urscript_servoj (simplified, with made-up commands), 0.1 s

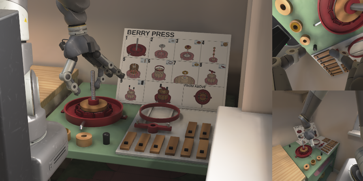R joints -27 15 -28 119 -20 62 18, 484 -31 162, -8 -16 -98, 84 -53 2, 60, tips 0 -42 167, 30 125 157, 0 41 169, -30 125 157. Torso joints 694. Base. Camera -818 -510 683, 91 22 -36, 24 -97 1
servoj([-0.4681, 0.2533, -0.4850, 2.0742, -0.3483, 1.0747, 0.3059])
rq_move(155)
set_thumb([0.000, -0.042, 0.167])
set_index([0.030, 0.125, 0.157])
set_middle([0.000, 0.041, 0.169])
set_ring([-0.030, 0.125, 0.157])
set_torso([0.694])
set_base([0.000, 0.000, 0.0000])

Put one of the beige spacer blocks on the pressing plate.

servoj([-0.4680, 0.2231, -0.4939, 2.2259, -0.3170, 0.9302, 0.3836])
set_index([0.030, 0.125, 0.156])
set_middle([0.000, 0.040, 0.170])
set_ring([-0.030, 0.125, 0.156])
set_base([0.000, 0.000, 0.0003])
